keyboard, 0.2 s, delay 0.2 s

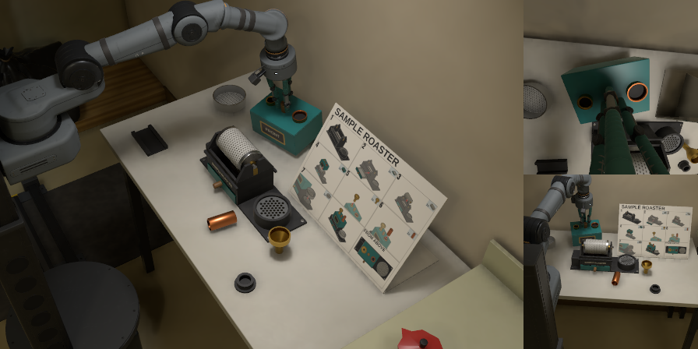R 69 1232 1523, 13 99 9, 98 -11 -18, 25. Base. Camera 1368, 0 71 71, 100 0 0

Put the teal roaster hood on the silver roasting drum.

> a5 r21 s9 k1 e1 j1 x23
